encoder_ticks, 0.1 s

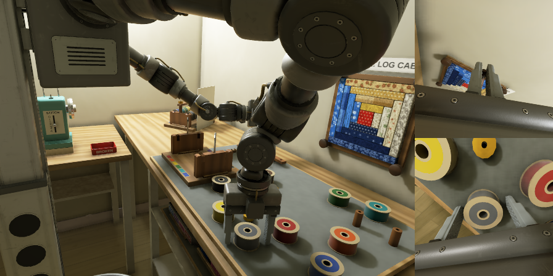R joints 75 68 -123 121 -50 -27 -107, 301 -426 830, 0 0 -100, 87 -49 0, 76. L joints 57 4 -100 45 34 -10 5, 776 -30 982, 87 -50 0, 17 29 94, 8. Torso joints 828. Base. Camera -32 -771 1206, 51 80 -31, 85 -52 4
2906,2825,649,3421,1479,1742,835,76,2701,2089,911,2564,2438,1935,2102,8,828,0,0,2048

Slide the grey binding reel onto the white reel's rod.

2905,2825,649,3422,1480,1741,836,46,2700,2089,912,2564,2438,1935,2104,0,828,0,0,2048
